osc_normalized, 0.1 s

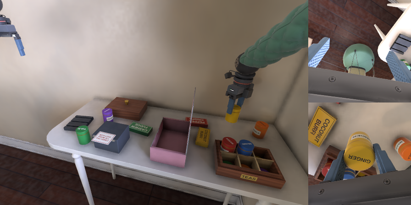R 573 -889 150, 0 0 -100, 48 -88 0, 51. L 750 157 351, 0 0 -100, 0 -100 0, 110. Base. Camera -23 -516 505, 88 -2 -47, -1 -100 1

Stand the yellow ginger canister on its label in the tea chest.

[-0.124, -0.044, 0.032, 0.000, 0.000, 0.000, 0.24, 0.000, 0.000, 0.000, 0.000, 0.000, 0.000, -1.00, 0.000, 0.000, 0.000]
